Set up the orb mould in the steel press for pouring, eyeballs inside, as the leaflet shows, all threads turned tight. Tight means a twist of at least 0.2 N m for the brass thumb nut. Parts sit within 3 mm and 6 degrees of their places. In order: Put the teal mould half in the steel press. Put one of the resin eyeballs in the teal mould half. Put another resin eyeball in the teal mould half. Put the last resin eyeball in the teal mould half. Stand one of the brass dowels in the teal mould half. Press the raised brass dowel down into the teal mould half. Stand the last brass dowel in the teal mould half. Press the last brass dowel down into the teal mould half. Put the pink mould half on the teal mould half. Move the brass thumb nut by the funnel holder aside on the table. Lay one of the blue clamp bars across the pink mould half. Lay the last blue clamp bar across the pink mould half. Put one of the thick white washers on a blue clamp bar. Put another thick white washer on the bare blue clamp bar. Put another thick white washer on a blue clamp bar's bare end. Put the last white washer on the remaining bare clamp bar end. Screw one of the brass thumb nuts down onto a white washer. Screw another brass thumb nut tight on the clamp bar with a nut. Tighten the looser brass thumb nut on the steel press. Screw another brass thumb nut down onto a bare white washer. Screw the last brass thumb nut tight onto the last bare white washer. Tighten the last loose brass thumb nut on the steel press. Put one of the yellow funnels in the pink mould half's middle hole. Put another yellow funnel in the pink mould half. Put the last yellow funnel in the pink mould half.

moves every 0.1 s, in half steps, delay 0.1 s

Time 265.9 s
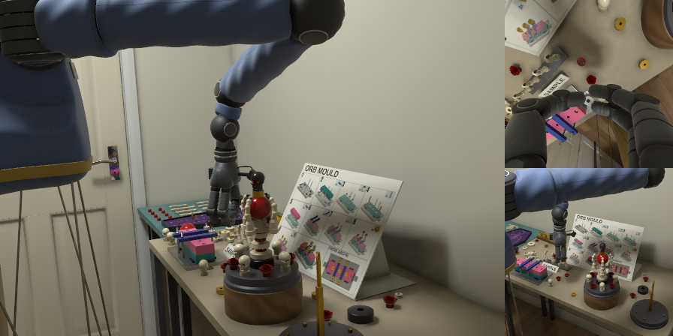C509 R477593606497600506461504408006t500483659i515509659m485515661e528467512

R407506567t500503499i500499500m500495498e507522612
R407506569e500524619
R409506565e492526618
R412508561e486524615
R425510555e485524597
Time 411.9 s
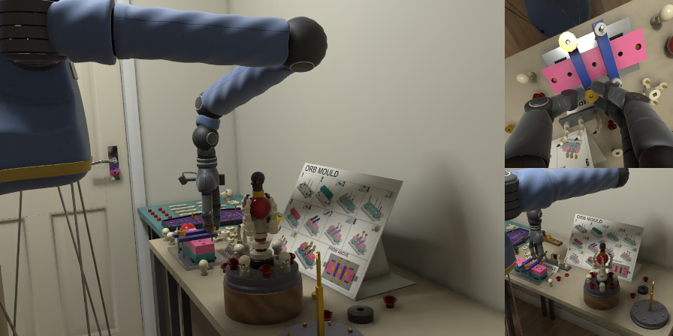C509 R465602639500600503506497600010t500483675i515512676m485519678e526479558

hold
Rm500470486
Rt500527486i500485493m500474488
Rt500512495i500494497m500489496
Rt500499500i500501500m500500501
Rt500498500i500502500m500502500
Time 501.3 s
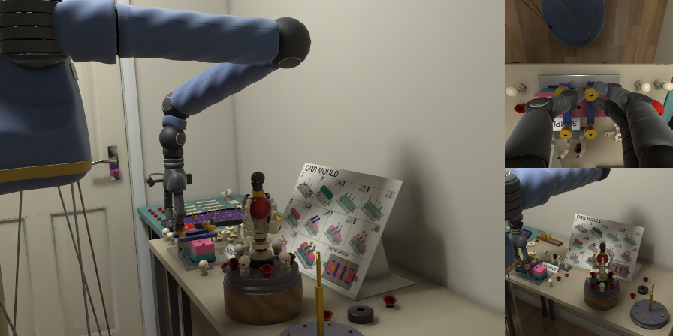C509 R440602643499600503477497597013t500483676i515518678m485518677e520476581

R495498503498592500500e501522494
R495498503500576498500
R497498504500556498500t500508497i500495498m500494498
R497498504500532500500t500503499i500498499m500498499
R498498502500514500500t500499500i500501500m500501500
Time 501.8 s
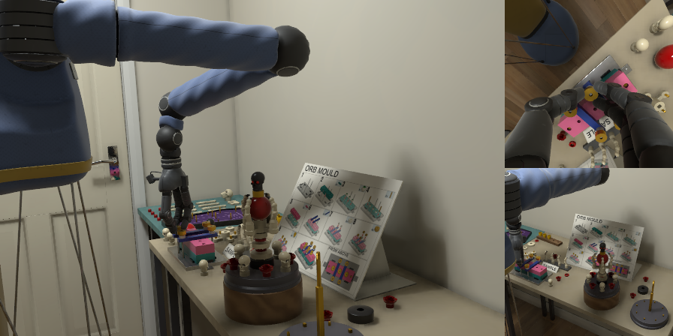C509 R439602643501600502543497590013t500482676i515517678m485518677e519481582

Rt500498500i500502500m500502500
Rt500497500i500504500m500504500
Rt500496500i500504500m500504500
Ri500504500
R498498502500498500500t500497500i500503500
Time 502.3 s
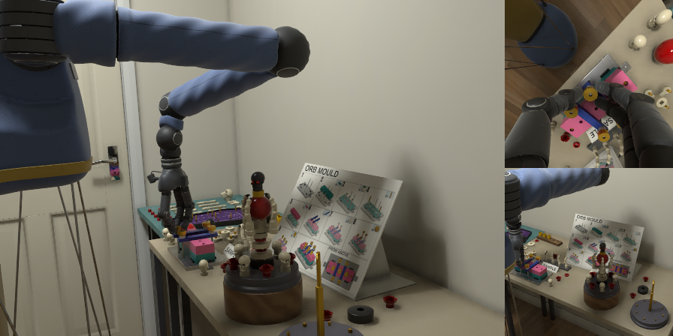C509 R439602643501600502546497589021t500478677i515521678m485522677e519482581

R500498500500478500500t500498500e501492496
R500498500500454500500m500501500
R500496502500430500500t500499500
R500494502500412500500i500501500e503480496
R502496500500406500500
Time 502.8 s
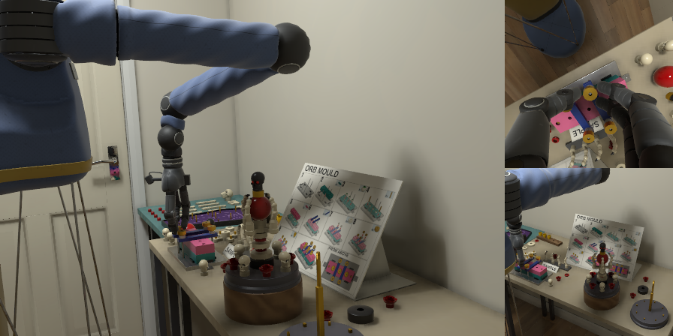C509 R440602643500600502509498600026t500475677i515523678m485523677e520480581

R500498500502404500500e503476494
R500498502502404500500
R501498504500404500500
R501498504500404500500t500498500e499478504
R499498504502404500500t500499500
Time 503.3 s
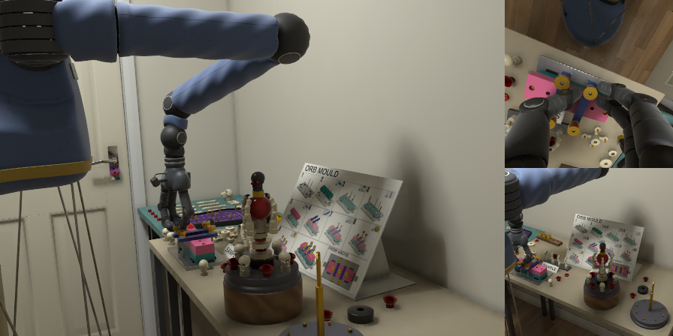C509 R441601643498600501423498563027t500475676i515524678m485524677e520472583

R497498504502406500500
R497498504500404500500e496476514
R497498504500402498500
R497498504502402498500e491470521
R495498503502402500500
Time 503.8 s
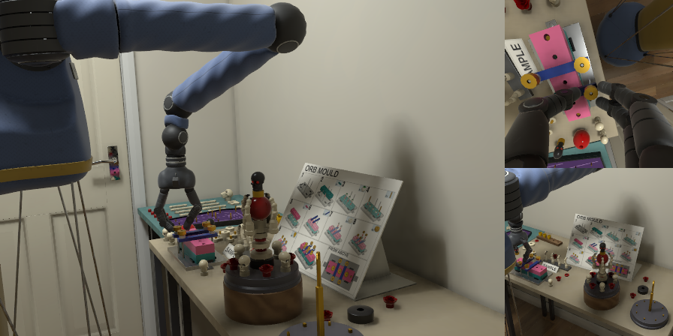C509 R441602644498600500401498488027t500474676i515524678m485524677e518467586

R495498505500400500500
R495498503500400500500e488474523
R495498503500400500500
R493498503500398500500e488468523
R494498501500398500500
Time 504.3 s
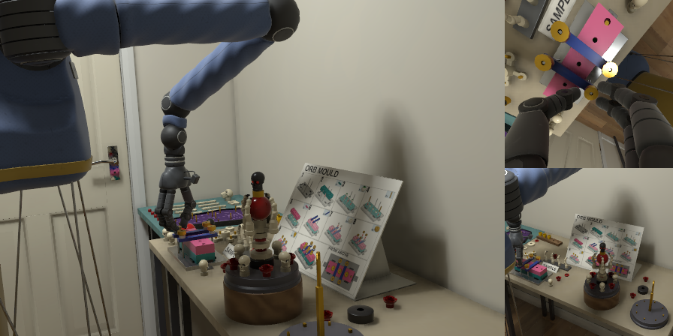C509 R440601645499600498449497414027t500474676i515524678m485524677e515459593

R494498501502396500500e487468520
R494498499502396500500
R494498499500398500500
R496498499500398500500e485470520
R496498499502400500500
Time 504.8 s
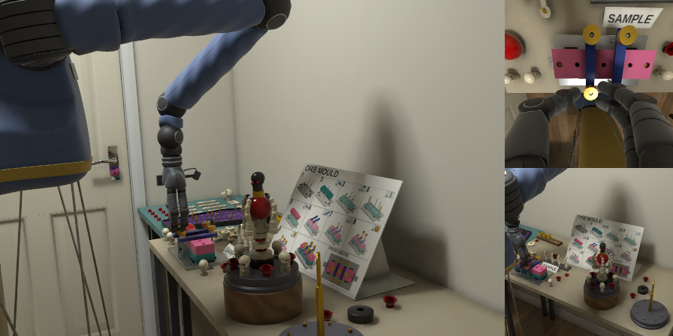C509 R439601645501600497540497409027t500474676i515524678m485524677e511451600

R494498499502400500500
R496498497500400500500e488472514
R496498497500400500500
R496500497502400500500
R499502496500400500500e488478510
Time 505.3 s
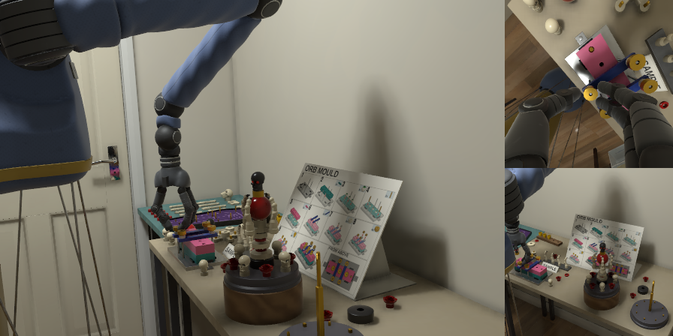C509 R439601644503600499597497477027t500474676i515524678m485524677e506444605

R498500498500402500500
R498498500500406500500
R500498498502420500500e494480501
R498498500502440500500t500502500i500498500m500499500
R498498500500466500500t500505500i500496500m500496500
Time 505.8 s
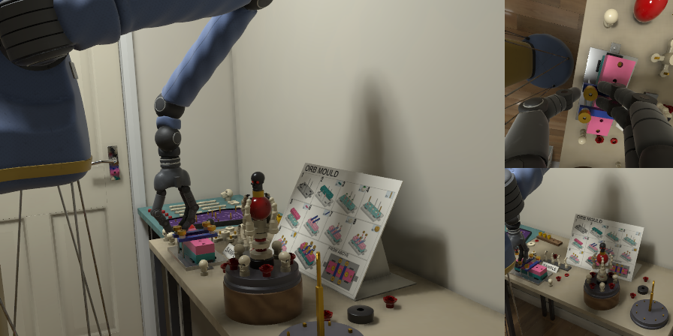C509 R439602643502600502583497556027t500474676i515524678m485524677e503437608

hold
Rt500505500i500496500
Rt500505500i500496500m500496500
R498498500500500500500t500500501i500496500
Rt500499500i500501500m500496500
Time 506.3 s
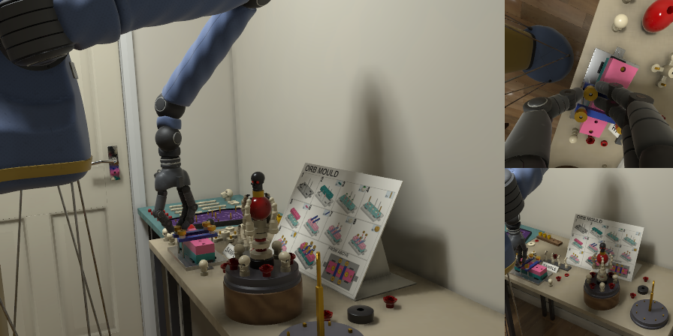C509 R439602643502600502577497563017t500480677i515519678m485519678e502436608

Rt500510496i500493498m500494498
Rt500524489i500483493m500485494
Rt500530485i500478490m500481491
Rt500523489i500482493m500485494
Rt500526487i500479491m500482493
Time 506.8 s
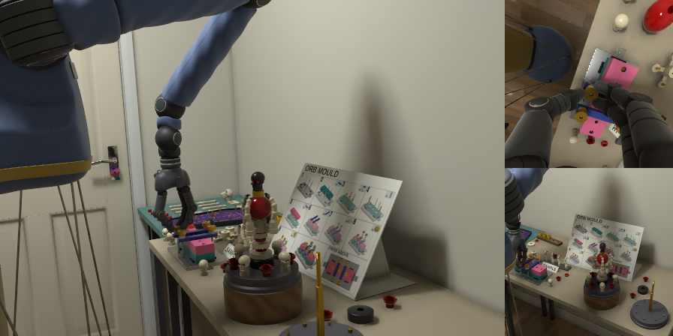C509 R439602643502600502577497563012t500483676i515518677m485516677e503437608

Rt500529485i500476490m500480492
Rt500531484i500475489m500479491
Rt500532482i500474488m500478490
R498496502500502500500
R498496502500518500500
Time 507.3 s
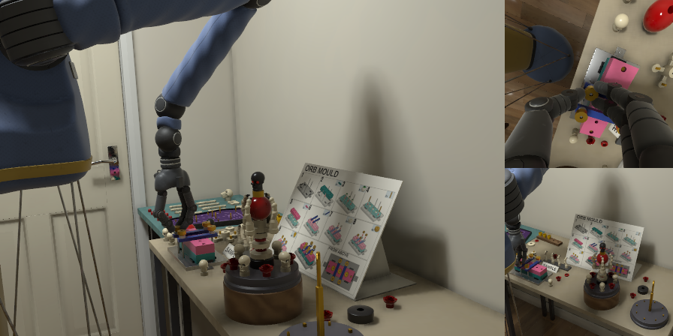C509 R439602643502600502577497563011t500483676i515517677m485516677e503437608

R497496504500542500500e517526482
R497496504498562500500e536554463
R497496504498576500500
R497496504500584500500
R499496506500590498500
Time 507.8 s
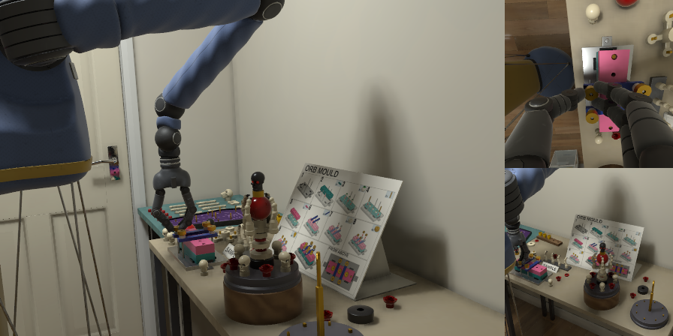C509 R439602643502600500598498519011t500483675i515517677m485515677e507445604

R499496506498596500500
R499496506498600500500e515524482
R501496504498602500500
R501496504498602500500
R501496504500602500500e514526478
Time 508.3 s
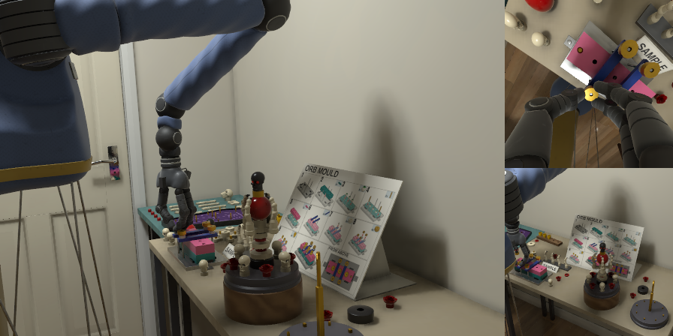C509 R439602644502600498577498436011t500483675i515517677m485515677e510452600

R502496502500602498500
R502496502498600498500
R502496502498602500500
R502496500500602500500e517524470
R502496500500600500500
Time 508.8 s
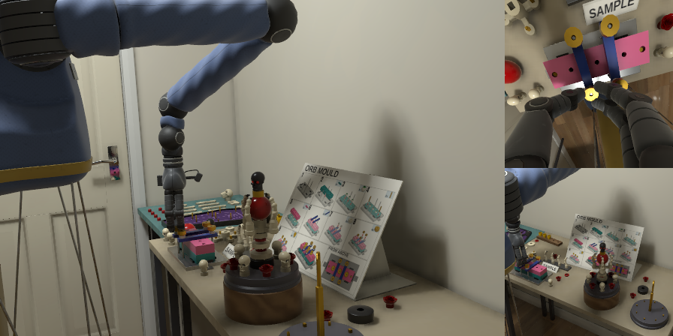C509 R440602645500600498485498401010t500483675i515517677m485515677e515461594

R502496500498602500500
R500496498498600500500
R500496498500600500500e515526468
R500496498500600500500
R498496498498602500500
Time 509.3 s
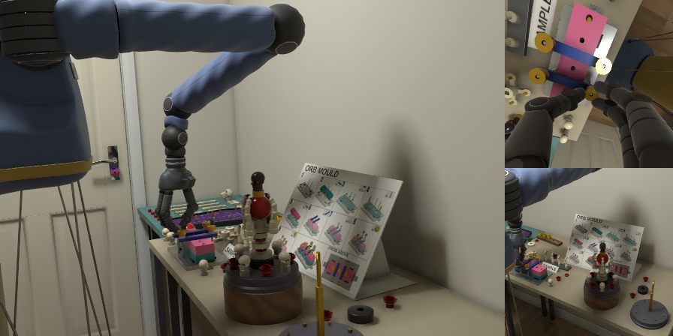C509 R440602644498600499417497445010t500484675i515517677m485516677e518467588

R498496498498596500500e510524475
R498496498498592500500e507510483
R496496499500590500500e504500488
R496494499500594500500
R496494499498596500500e504514486
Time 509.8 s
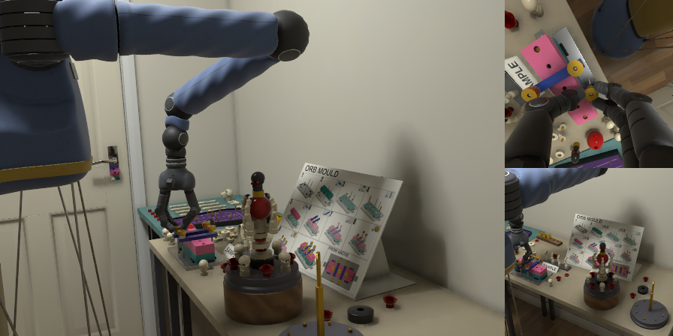C509 R441602644497600501404497528010t500484675i515517677m485516677e519472583

R496496499498596500500
R496496499500598500500t500530484m500477489
R496494501500578500500
R498496502500538500500e501504494
R497496504
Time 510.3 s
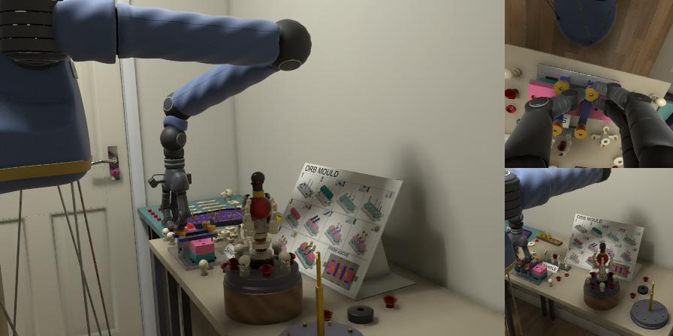C509 R440602643498600502450497587010t500484675i515516677m485516677e520478580

hold
R499496504500502500500
hold
hold
R497496504500540500500
R495496503498578500500
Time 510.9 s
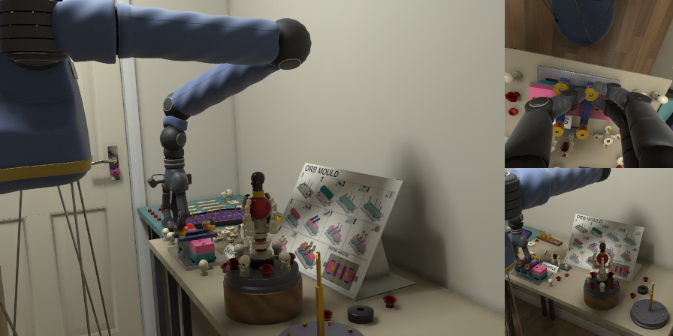C509 R440602643499600503460497592010t500484675i515516677m485516677e520478580

R496496501498574500500
R497496504500540498500
hold
hold
Ri500477489m500475488
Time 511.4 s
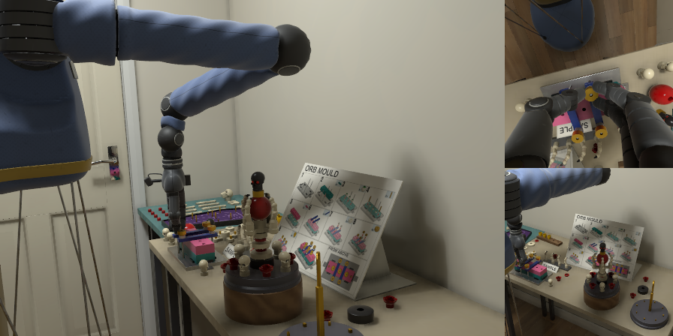C509 R440602643500600503492497600010t500483675i515515677m485517677e520481580

hold
R499496504500502500500
R499496504500522500500e503498494
R499496504500560500500
R497496504500582500500
R499496504500560500500e501504496
hold
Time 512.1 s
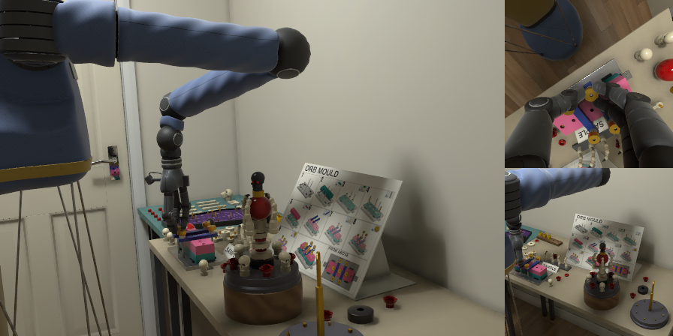C509 R439602643501600503531497595011t500483675i515514677m485518677e520483580

R502496502
Ri500479490m500473487
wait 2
Rt500516493i500489496m500485495
Rt500499500i500499500m500499500
Rt500498500i500501500m500501500
Rt500498500i500503500m500503500
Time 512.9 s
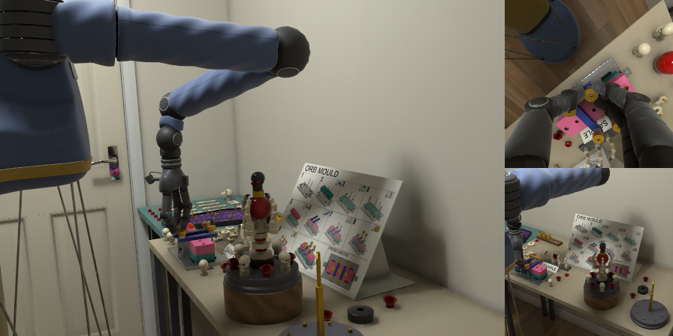C509 R439602643501600503535497594012t500482676i515514677m485519678e520482581

Rt500498500i500504500m500504500
Rt500496500i500508500m500505500
Rt500495500i500509500m500503500
Ri500509500
hold
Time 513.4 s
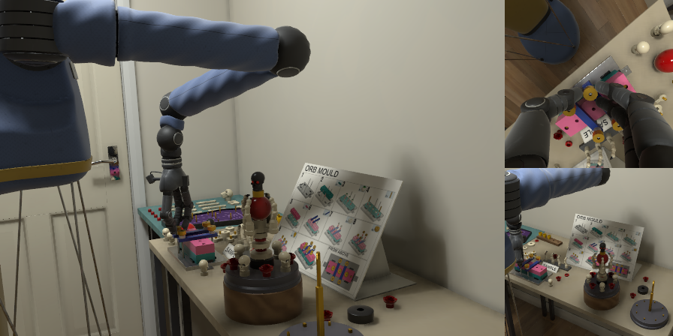C509 R440602643501600503536497593024t500476676i515521677m485524678e520482581

Ri500501501
hold
hold
R498484502e499470506
R498470502500496500500t500499500m500501500e498438514
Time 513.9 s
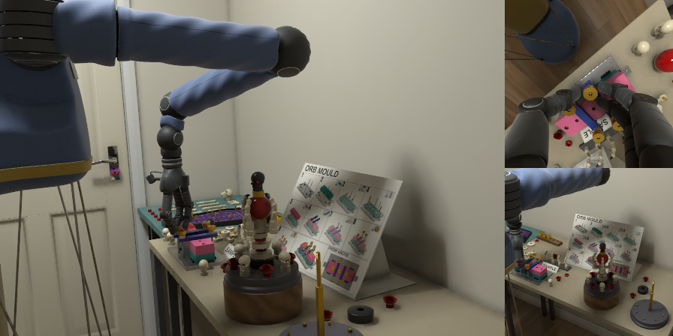C509 R440602643501600503536497593028t500474676i515525678m485524678e520482581

R499458504500474500500e501432506
R500458502500448500500e504444499
R506468503500426500500e505458491
R508484503500414500500e504474488
R511492506500408500500e506476485
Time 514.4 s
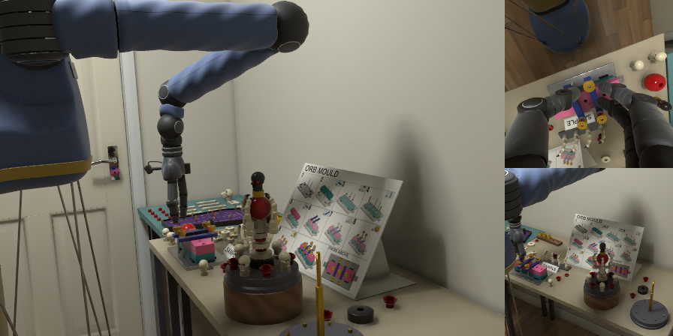C509 R441593644500600503486497599030t500473676i515525678m485525678e520465583

R511494506500406500500e504478488
R513494508500406500500e503478490
R509498507500406500500e501480496
R511496508500408500500e500474498
R511498508500406500500e498476502
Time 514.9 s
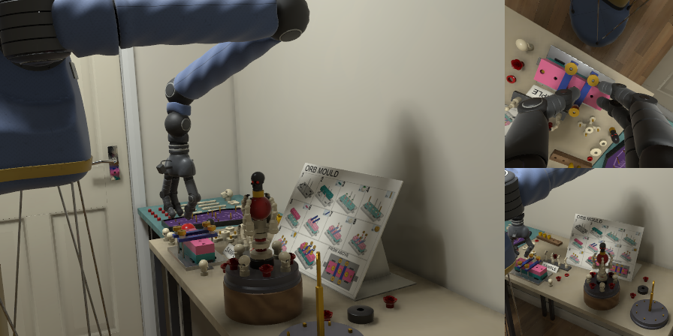C509 R444592645498600501421497561030t500473676i515525678m485525678e520460582

R511498508502406500500e498476500
R509500505502406500500
R511498506502406500500
R511498506500406498500e495472509
R511500508500404498500e492468515
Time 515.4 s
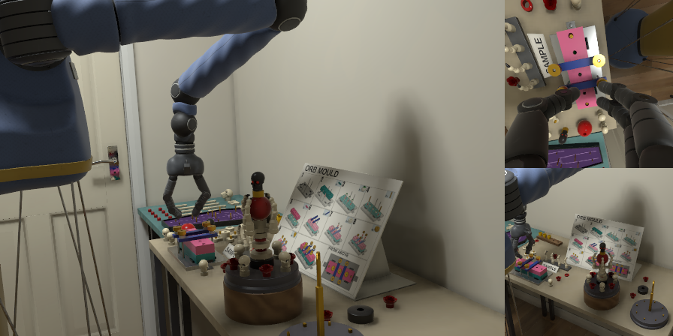C509 R448592646497600499402497480030t500473676i515525678m485525678e519454583

R509500509500402500500e489474517
R511500508500402500500e492474511
R509500505502402500500e488472514
R511500506502402500500e488470514
R511500508502402500500e488472514
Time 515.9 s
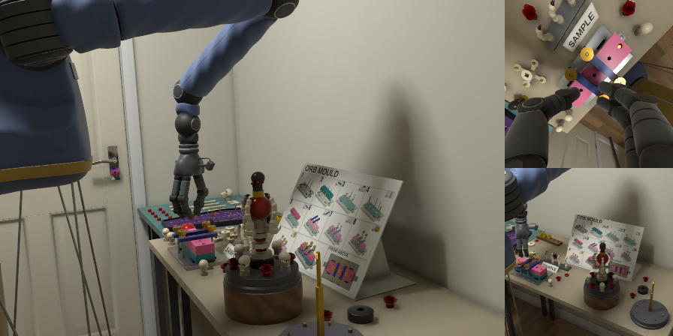C509 R451593648499600497455497411030t500473676i515525678m485525678e515446588

R511500508502404500500e488474514
R511502506500402500500
R511502506500402500500
R511500506502402500500e486472512
R511500506502402500500
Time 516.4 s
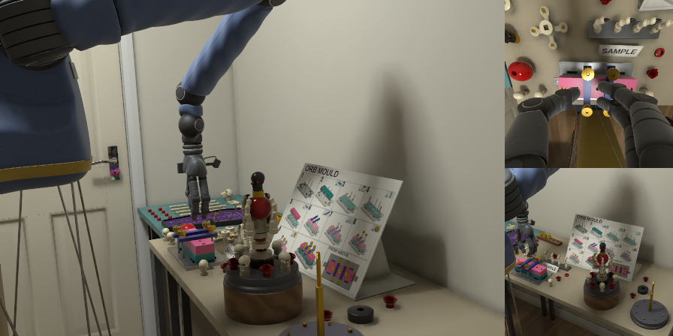C509 R455594650501600497542497409030t500473676i515525678m485525678e512438593

R509502505502402498500
R509502507502404498500e486474514
R511502506500402500500e483474516
R509502507500402500500e486474512
R509504505502402500500e486478510
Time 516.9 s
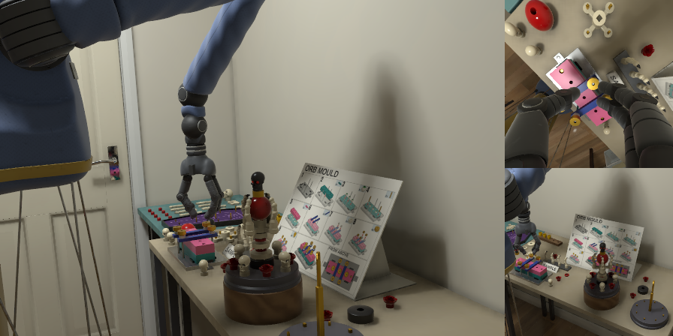C509 R459595651503600499599497485030t500473676i515525678m485525678e506429599

R509508505502406500500
R506518503500424500500
R502528502500444500500
R498528502500470500500
R498522500
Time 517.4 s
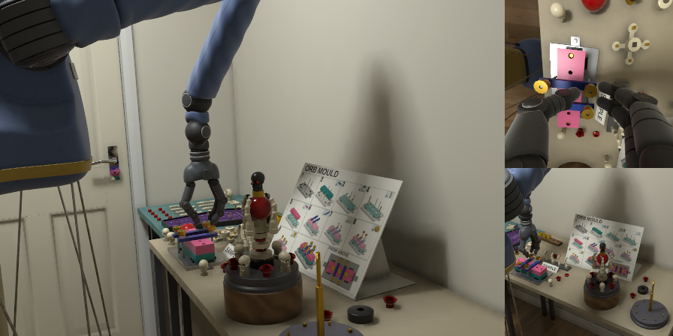C509 R460600652502600501590498544030t500473676i515525678m485525678e504428602

hold
hold
R498498502
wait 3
Rt500504500i500495500m500496500
hold
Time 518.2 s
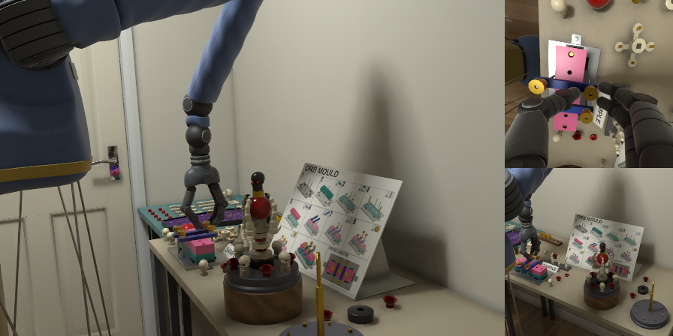C509 R460602652502600501589498545030t500473676i515525678m485525678e504430603

Rt500504500i500495500m500496500
Rt500504500i500495500m500495500
Rt500504500i500494500
Rt500504500i500499499m500496500
Rt500499500i500500499m500495500
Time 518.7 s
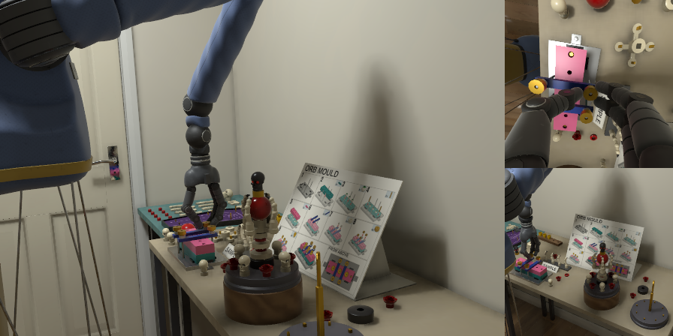C509 R460602652502600501589497545018t500479676i515520679m485519678e504430603

Rm500495500
Rt500512495i500488496m500492496
Rt500523490i500480493m500484493
Rt500528487i500476491m500480491
Rt500523490i500480492m500483493
Rt500525488i500477491m500481492
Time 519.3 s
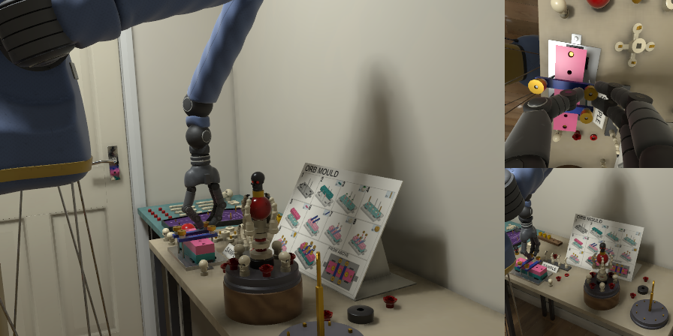C509 R460602652502600501589498545013t500482675i515518678m485515677e504430603

Rt500528486i500474489m500479491
Rt500531483i500472487m500477489
hold
R496496501500504500500
R495496503500524500500e524532475
R495496503500548500500e536550463
R497496504500574500500
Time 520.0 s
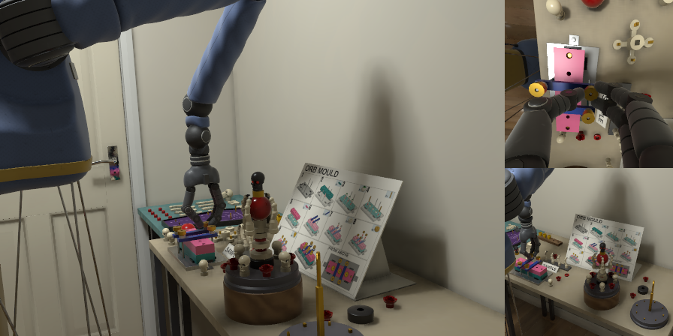C509 R460602652502600501594497535011t500482675i515518678m485513676e506433601

R497496506498592500500i500471487m500480491
R497496508498602500500
R499496508498604500500
R501496506500604500500e518534476
R501496506500602500500
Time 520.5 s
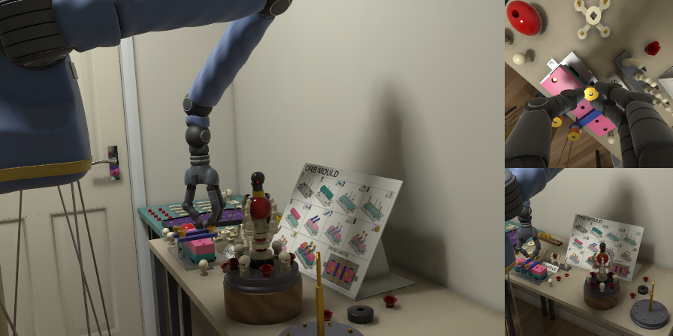C509 R460602652502600499588498453011t500482675i515518678m485513676e512444595

R501498504498602500500t500529485i500474488m500481491
R500496502498604500500t500527486i500479490
R500496502498606500500t500530484i500476489m500476489e516536474
R500498502500608500500
R500496502500606498500i500476488
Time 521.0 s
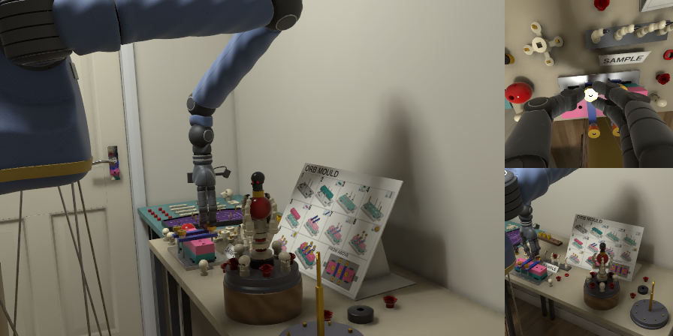C509 R461602653500600497514497401010t500483675i515515677m485516677e516453589

R500496500498606500500e514536472
R500498500498608500500
R500496500498606500500
R500496500500602498500
R500496500500602498500e512536472
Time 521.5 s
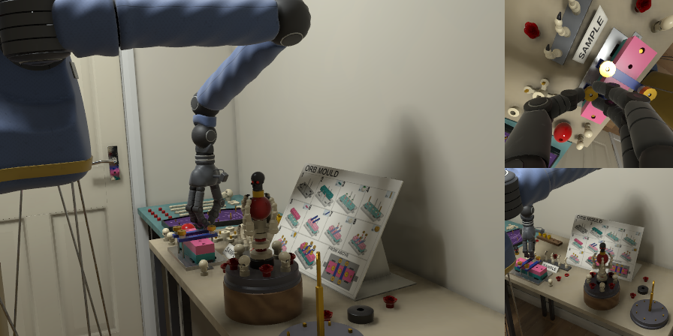C509 R462602653498600498427497432010t500483675i515514677m485516677e520463581

R500496500498602500500
R498496500498576500500
R498496502500534500500
hold
hold
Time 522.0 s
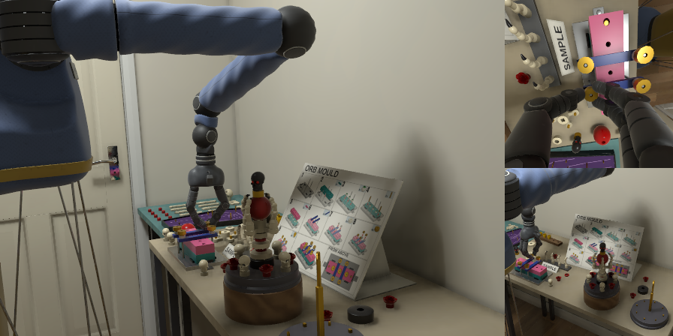C509 R462602652497600500401497485010t500483675i515515677m485516677e522470575

R498496502498542500500e503506490
R498496502498582500500
R498496502500574498500
R498496502500536498500
hold
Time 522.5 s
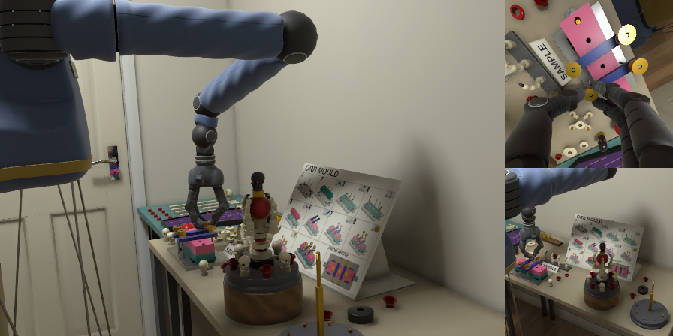C509 R462602652498600501404497527010t500483675i515514677m485516677e523474573

R499496504
R499496504500502500500
hold
hold
R500496502500526500500
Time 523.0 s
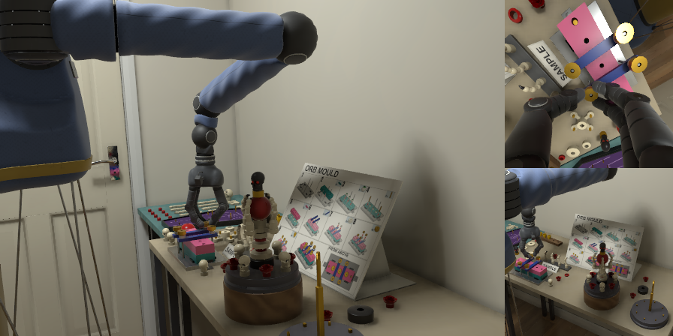C509 R462602652497600501404497528010t500483675i515514677m485516677e523474573

R498496502498566500500e504516486
R498496502498580500500
R498496502500554500500
hold
hold
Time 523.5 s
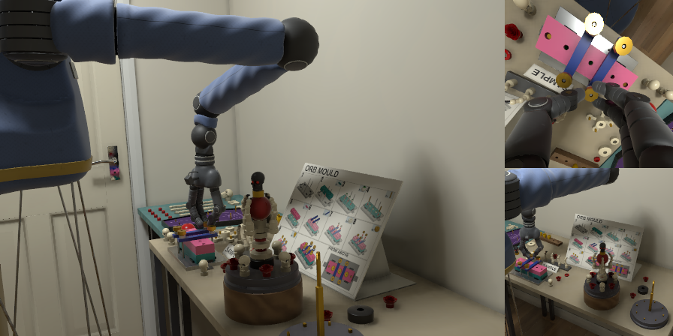C509 R462602652498600502425497566010t500483675i515514677m485517678e523478570

R499496504498542500500
R498496502498582500500e502518490
R497496504500576500500m500472487
R503496505500540498500i500482491m500469486
R505496505i500486492
